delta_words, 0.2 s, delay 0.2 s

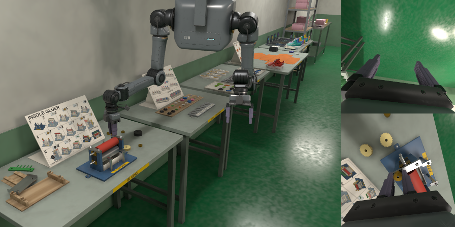R -303 754 1535, 0 100 0, 63 0 -78, 24. L 337 580 1329, -2 94 -35, 95 -9 -31, 94. Base. Camera 908, 1 38 92, 100 -2 0

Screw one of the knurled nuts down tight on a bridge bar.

R right 1 cw 48 close 14 L right 0 B500500500
